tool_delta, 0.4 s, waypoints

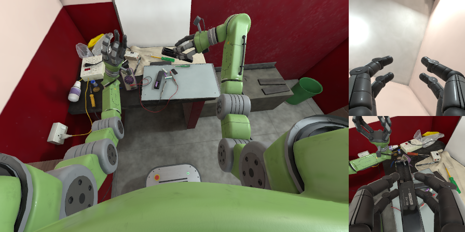R 19 395 559, -86 49 15, 23 11 97, 27, tips 18 -21 147, 18 22 146, -18 23 147, -18 -23 147. L -232 309 509, 45 -88 12, 17 22 96, 52, tips 18 34 147, 18 -34 147, -18 -34 147, -18 34 147. Camera 1389, 0 89 46, 100 0 0

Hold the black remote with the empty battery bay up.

R582463517499509508501t500500501m500491497r500509497 L500500500500500500499t500500500i500500500m500500500r500500500
